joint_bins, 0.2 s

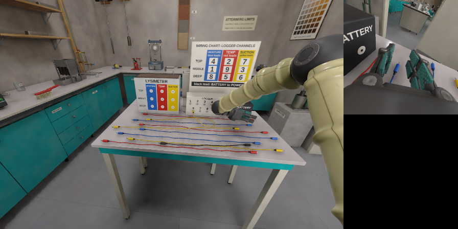R joints 129 11 16 84 84 82 130, 908 -408 916, 20 -92 -33, -98 -22 1, 40. Torso joints 441. Base. Camera 141 9 1318, 88 9 -47, 10 -99 0

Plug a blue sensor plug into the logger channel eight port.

124 128 128 128 127 127 132 60 128 128 128 128
